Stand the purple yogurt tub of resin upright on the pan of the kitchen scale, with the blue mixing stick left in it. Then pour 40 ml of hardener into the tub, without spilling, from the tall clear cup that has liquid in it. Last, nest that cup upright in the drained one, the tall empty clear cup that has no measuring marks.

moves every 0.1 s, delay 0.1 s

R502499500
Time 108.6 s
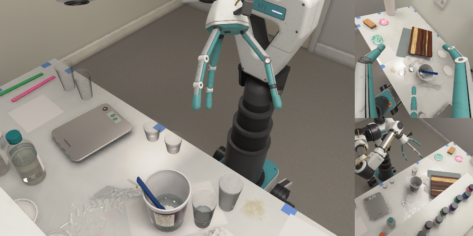C545 R521615372500573432403515516175t500404700i583548700m417548700e438581442

R495506499501500499500t500506500i495497500m505497500
R485517497504499498500t500512500i490494500m510494500
R472531495507498497500t500512500i490494500m510494500
R463542493509497496500t500510500i491495500m509495500
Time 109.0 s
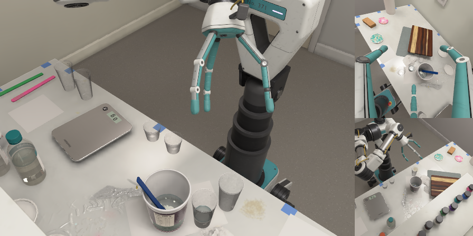C545 R517620371502575434403517516156t500416700i573542700m427542700e434587446

R457548492510497496500t500506501i492496502m508496502
R455551491510497496500t500520502i474485503m526485503
R455551491510497496500t500500499i500500499m500500499
R457549491510497496500t500512500i487492500m513492500
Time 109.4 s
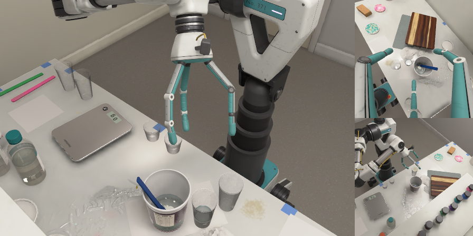C545 R502636369508582444403520515118t500431701i555532702m445532702e429602460

R461544492509498496500t500491498i513507497m487507497
R467538493508498496500t500493499
R474530495507498497500
R481523496505499498500
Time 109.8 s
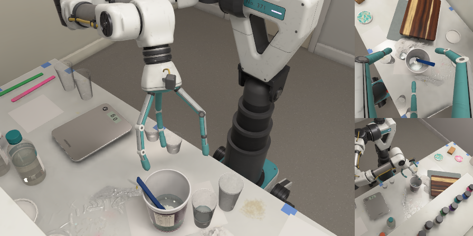C545 R492649368514586452404523514140t500423699i566538700m434538700e427610467

R488514498503499499500
R494507499
hold
hold
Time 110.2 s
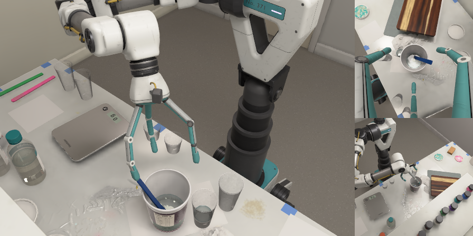C545 R487654367516588455404524514143t500422699i568539699m432539699e427613470

hold
hold
hold
R503498500
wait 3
